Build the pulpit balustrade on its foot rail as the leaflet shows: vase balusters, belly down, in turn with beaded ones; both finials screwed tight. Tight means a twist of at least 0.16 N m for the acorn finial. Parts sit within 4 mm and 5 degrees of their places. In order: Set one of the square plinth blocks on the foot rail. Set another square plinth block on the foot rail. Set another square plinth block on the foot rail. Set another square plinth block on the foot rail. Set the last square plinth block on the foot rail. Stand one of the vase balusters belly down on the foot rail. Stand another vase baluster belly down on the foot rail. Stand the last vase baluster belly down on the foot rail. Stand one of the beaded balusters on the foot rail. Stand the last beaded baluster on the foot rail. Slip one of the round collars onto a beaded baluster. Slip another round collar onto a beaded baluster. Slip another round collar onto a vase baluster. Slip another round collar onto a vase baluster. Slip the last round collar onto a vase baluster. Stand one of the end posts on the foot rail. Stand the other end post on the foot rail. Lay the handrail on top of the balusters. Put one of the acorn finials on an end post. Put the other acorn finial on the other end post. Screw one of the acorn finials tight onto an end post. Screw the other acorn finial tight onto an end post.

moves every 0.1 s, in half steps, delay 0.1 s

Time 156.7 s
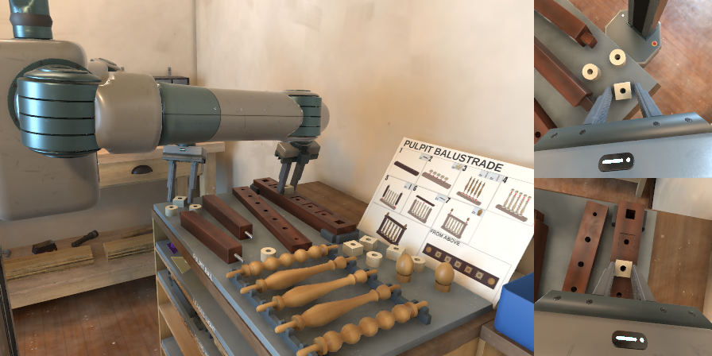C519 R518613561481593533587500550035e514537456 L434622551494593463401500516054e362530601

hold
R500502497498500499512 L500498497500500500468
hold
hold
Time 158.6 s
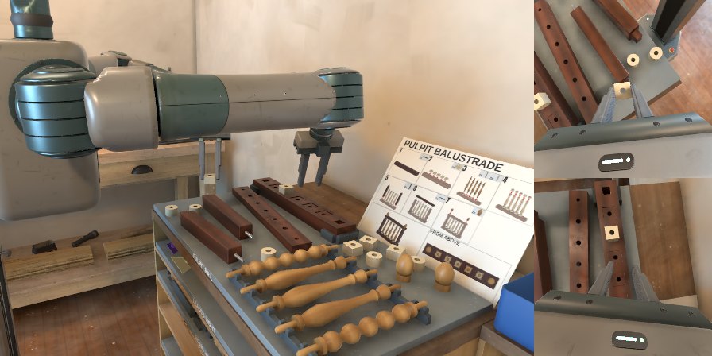C519 R535601538492593537598500521044e529524430 L460605559505592461400502493035e375523601

R577504386500542500500 L627486536498466493500
R578504388500542500500 L630486536500466494500
R579504386499542502500 L629486537500466494500
R578504388500540500500 L627490536500466494500
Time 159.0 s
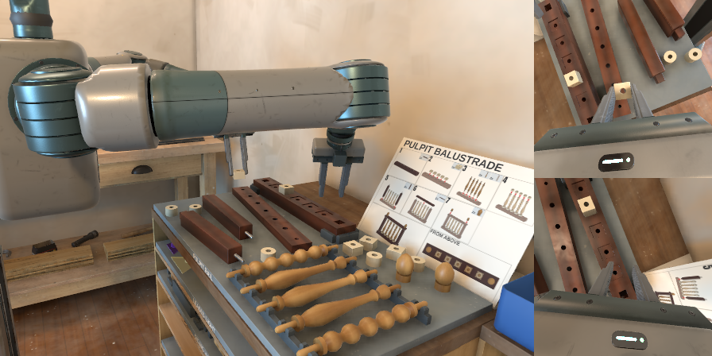C519 R549602519502593538600499497044e534521411 L482602566515591461404504473035e388523600

R577504386500540500500 L620496535500468494500e586510477
R577506386500540500500 L601514529498474496500e576516476
R577504386500542500500 L577534521498478496500e561522478
R577508386499542502500 L546548514
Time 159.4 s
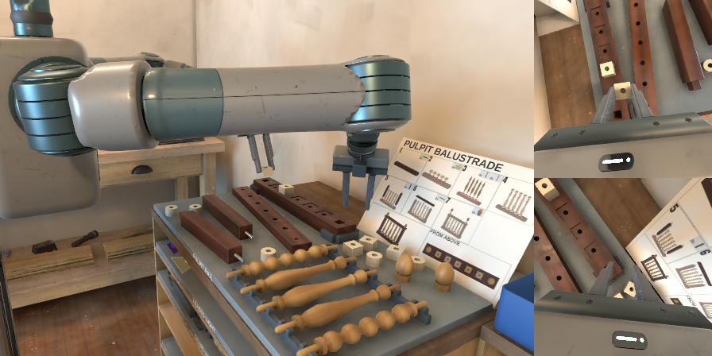C519 R563603501511592536596500472044e536519395 L503602572524590463410506456035e403524596

R575508388500540500500 L525548508503492497500
R566518401500536500500e498508448 L507532504
R553532417498530499500e497510463 L500516500501498498500
R535542443498520499500
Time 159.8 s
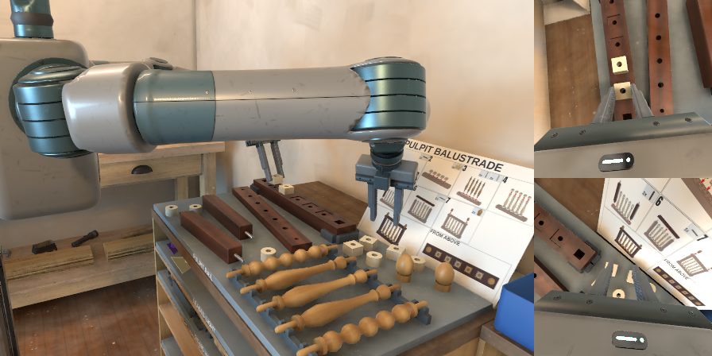C519 R577605482519593533587500450044e536520381 L510610574527590465414507450035e408528594

R520544467498512499500
R507532485
hold
hold
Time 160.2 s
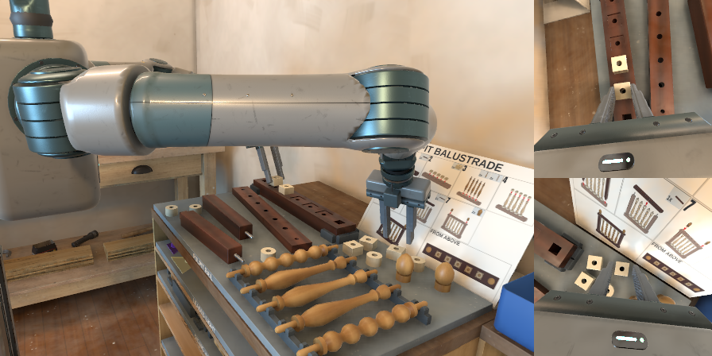C519 R582613474522593530582500442044e536523379 L510610574528590465414507450035e408529594

hold
R498498499
hold
hold
L497498500
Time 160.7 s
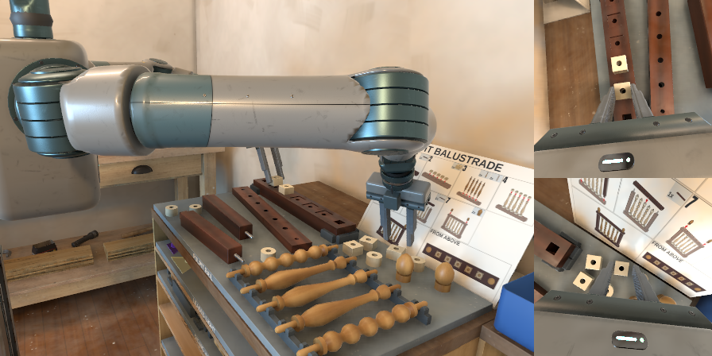C519 R582613474522593530581500442044e536523379 L510610574528590465414507450035e408529594

hold
L497496500
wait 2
R496516499 L501502498
R494534500 L503508500
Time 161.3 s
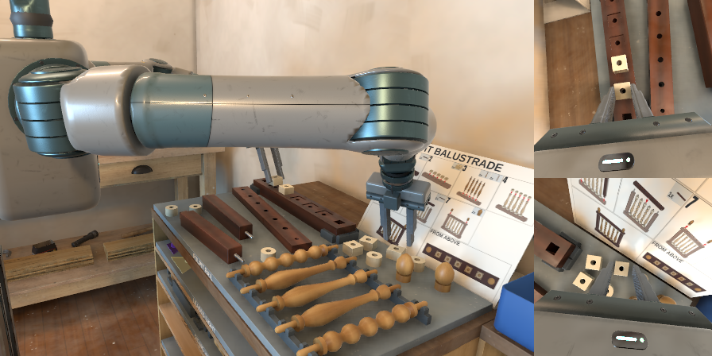C519 R582613474522593530581500442044e536523379 L509610574528590465414507450035e408529594

R494548500 L501512498
R497544500 L498510499
R497530500 L494508500
L492504501500500503500
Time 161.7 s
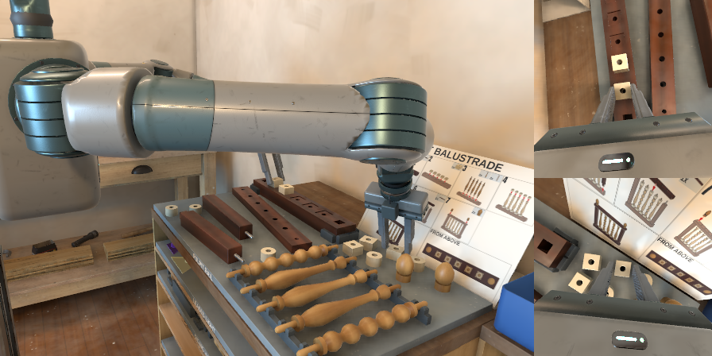C519 R581620475522593530581500442044e536527380 L510612575528590465414507450035e408530594

R497502497 L492504501502500510500
L494506500504500514500
L498506499505500515500
L500506500505500512500
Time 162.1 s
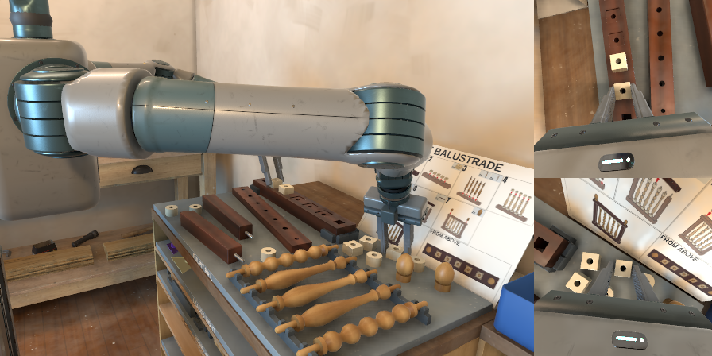C519 R581622474522593530581499442044e536528380 L509613575524591466413504450035e410529593

L500506500
R497498500
hold
hold
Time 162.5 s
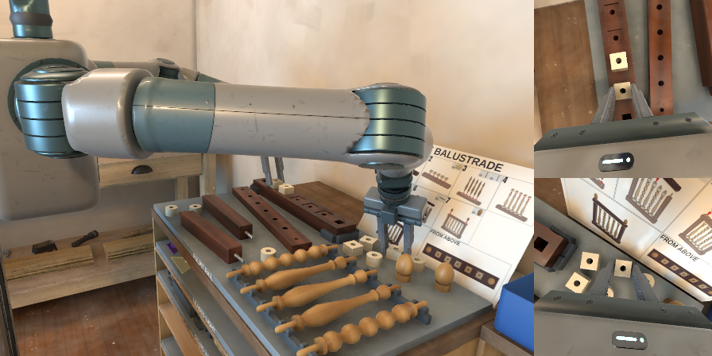C519 R581622474522593530581500442044e536528380 L510613575519593467413500450035e414528592

hold
hold
R499498502
R497498503
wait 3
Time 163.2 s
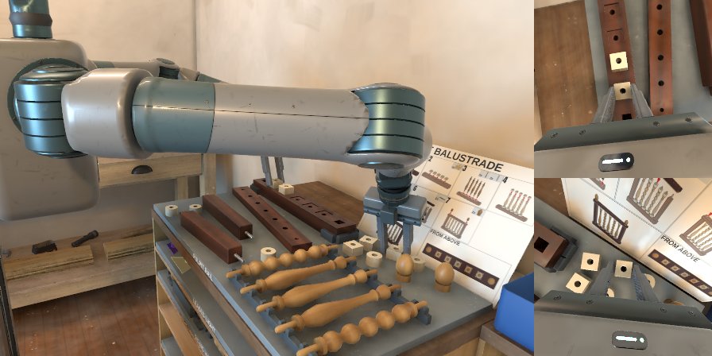C519 R581622475522593530581500442044e536528381 L510613575519593467413500450035e414528592

R500498500500500500478 L498504499500500500512
hold
hold
hold
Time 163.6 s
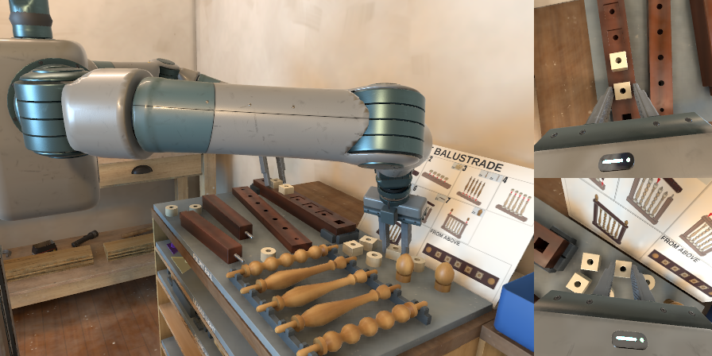C519 R581622475522593530581500442035e536528381 L509614575518593467413500450047e414529592

hold
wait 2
R496474499 L496476499
R493446502502502501500 L492448501500496500500
R484422515502506501500 L476414500502484501500
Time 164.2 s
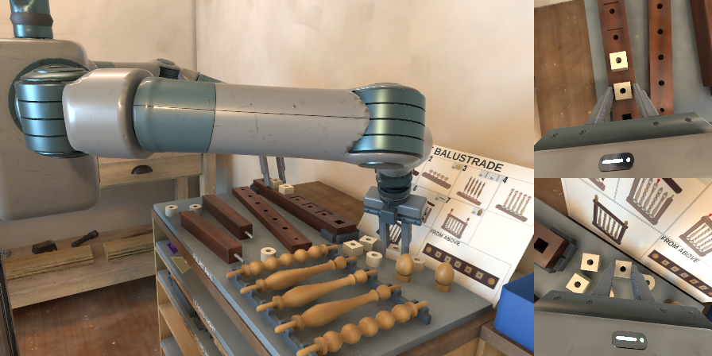C519 R581622475522593530581500442035e536528380 L509613575518593467413500450047e414528592

R470416532502510501500e500454516 L453396502502472501513e443430520
R448428558503516500500e500456543 L425398504502456504500e413426528
R431446578504520498500e502462562 L404410507503442505500
R419466591506524500500e502474578 L391424507502434507500
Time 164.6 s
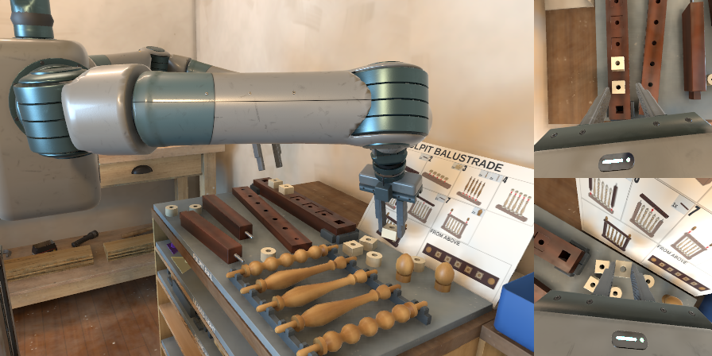C519 R577608480523592531578501438035e536520382 L503598575522593472421500438060e404517595

R414476600506526500500 L387428508502430507500
R413480602507528501500 L386430507501428508500
R411482600507528501500 L383430507502428510500
R412484599508528499500 L383432507502428510500
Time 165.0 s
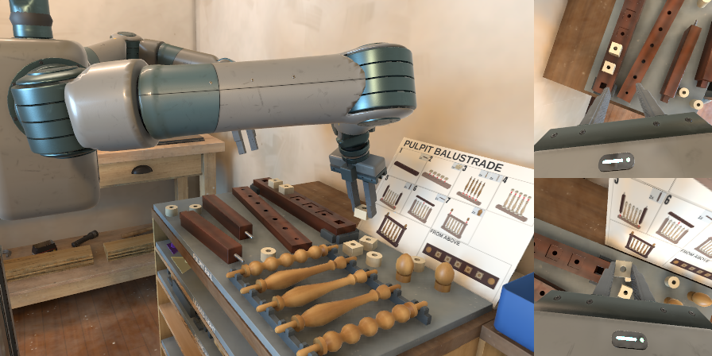C519 R563603496528591529568503427035e536516395 L484585577528595484453499412060e381508599

R415490596507528498500e483496615 L386438507503430508500
R425508584506524500500 L398456505503440508500
R442526564506518500500 L417480505502450507500
R465544538503512500500 L445508503502466507500
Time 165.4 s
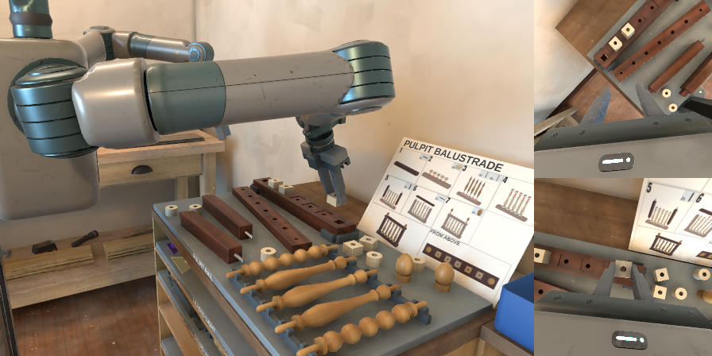C519 R548602513533590528555506417035e533515414 L465574578529596497492499400060e363505598

R482548518503506500500 L469526499502480504500e487506500
R492536506 L485524495
hold
L497502497
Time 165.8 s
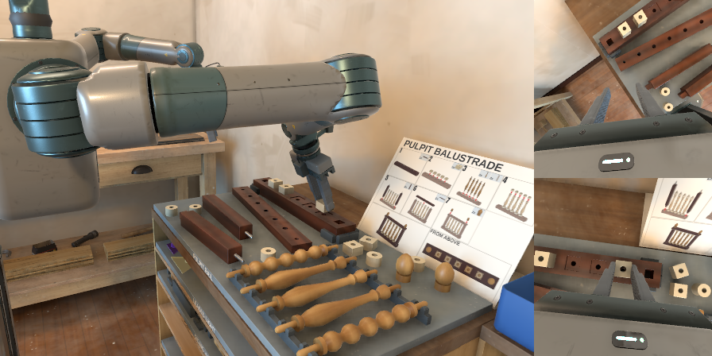C519 R543609518535590527550507414035e532520421 L458577578526596502508500400060e358506598

hold
hold
hold
hold
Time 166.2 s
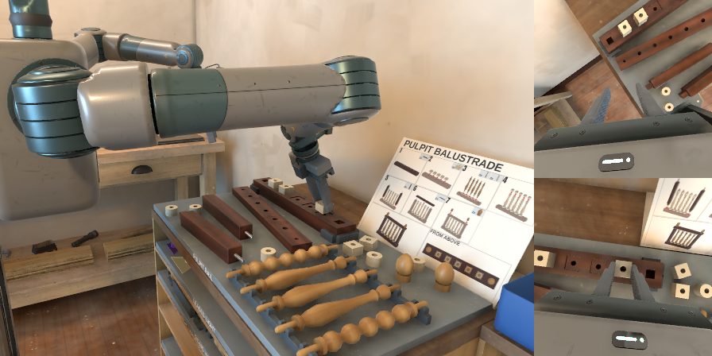C519 R543610519535590527550507414035e532521421 L457578578526597502508500400060e358506598

hold
hold
R500496494 L498496496
hold
hold
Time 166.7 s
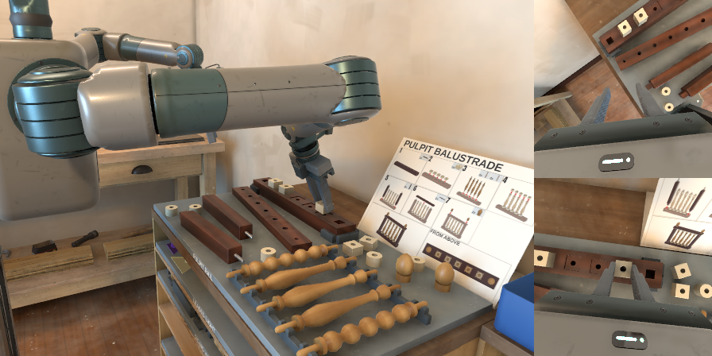C519 R543610519535590527550507414035e532521421 L457578578526597502508500400060e358506598

R498498496 L500498494
hold
hold
hold
R500502497500502500500
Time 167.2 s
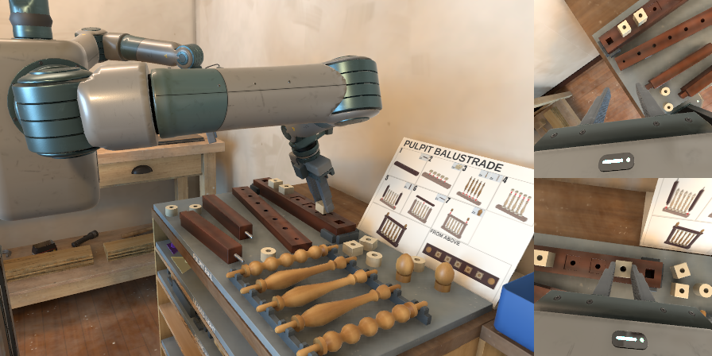C519 R543610518535590527550507414035e532521420 L457578578526597502508500400060e358506598

R498506499
R498510499
R498510496
R498506493
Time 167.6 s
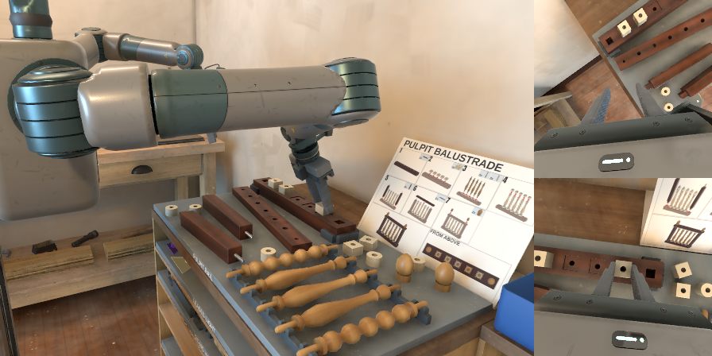C519 R543612519535590527550507413035e532521421 L457578578526597502508500400060e358506598

R496504489497500500500
R498504490492500501500
R500506494486500504500
R498506499486500504500
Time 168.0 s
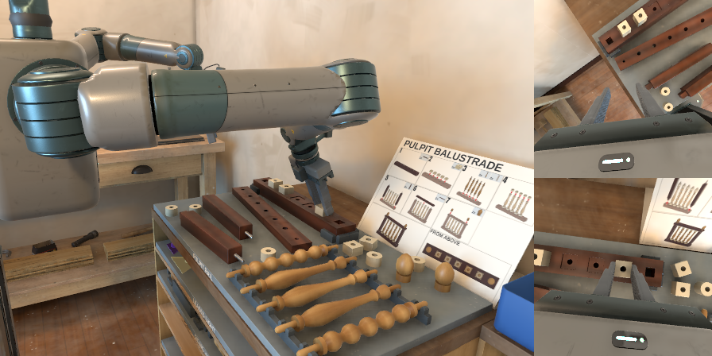C519 R543612518534591525550505413035e532522421 L457578578526597502508500400060e358506598

R499506502489500504500
R497506500493498502500
R498504499
Re498502509
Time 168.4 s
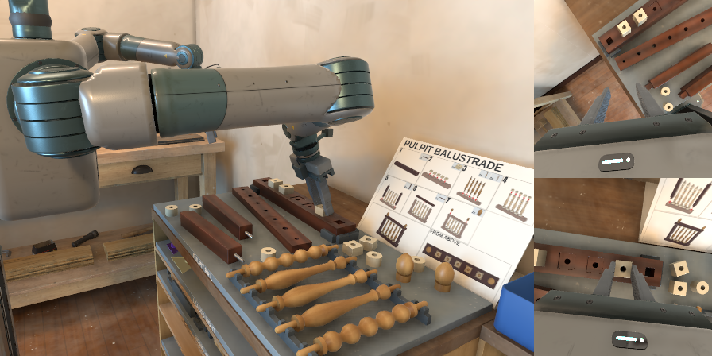C519 R543613518533593518550500413035e531521426 L457578578526597502508500400060e358506598

hold
hold
R498504499500500500512
hold
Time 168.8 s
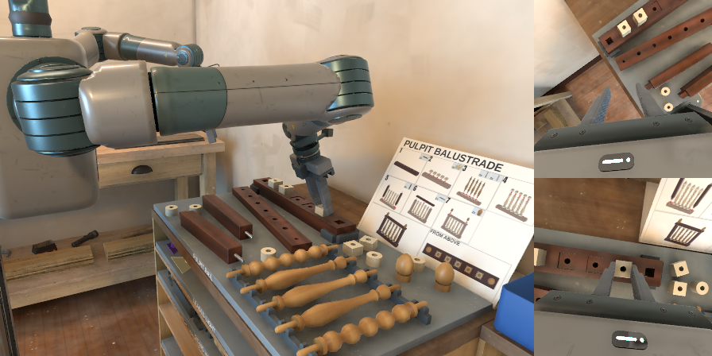C519 R543613518533593518550500413036e530521426 L457578578526597502508500400060e358505598

hold
hold
R500494497
R501478496
R502456491
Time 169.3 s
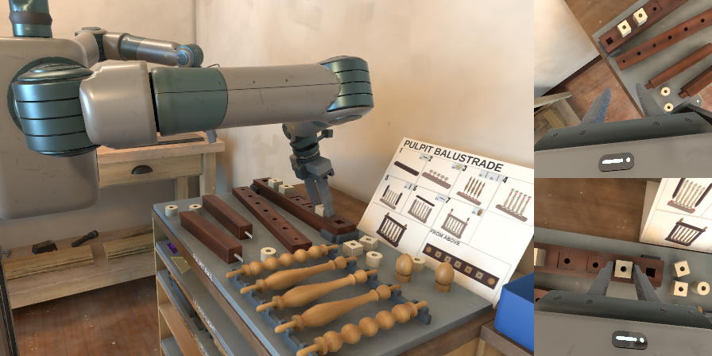C519 R543613518532593518550499413047e530521426 L457578578526597502508500400060e358505598

R504440480
R509436462500500500507
R518450439e512466440
R525470416e516474424
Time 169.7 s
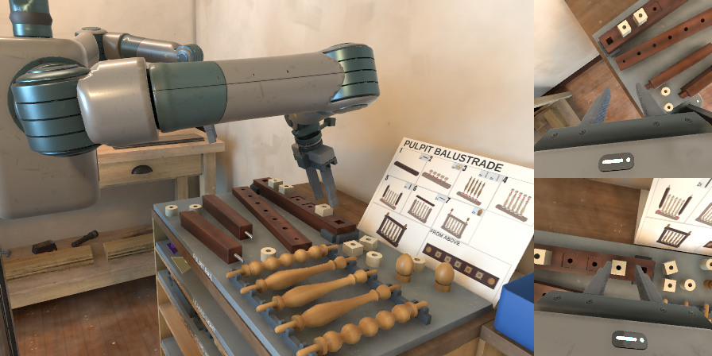C519 R544604514533593518550499413054e531516423 L457578578526597502508500400060e358505598

R532490398500502500500e518488405
R534504387e518498397
R537514384e515506394
R535520385e510510393 L498498499
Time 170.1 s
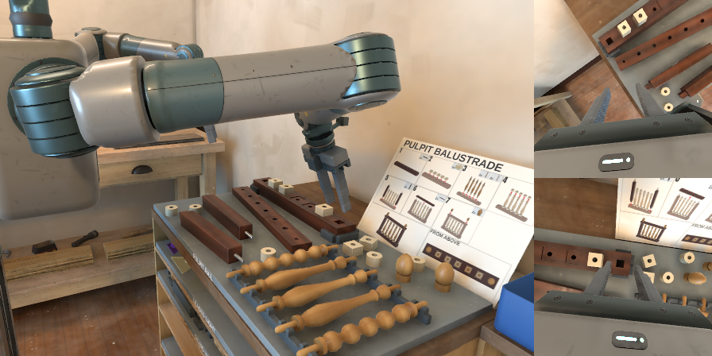C519 R550602497533593518549500413054e534512407 L458578578526597502508500400060e358506598

R531530400e506518413 L498498499
R524542417e504524427
R516548445e503530463
R507544467e503528481
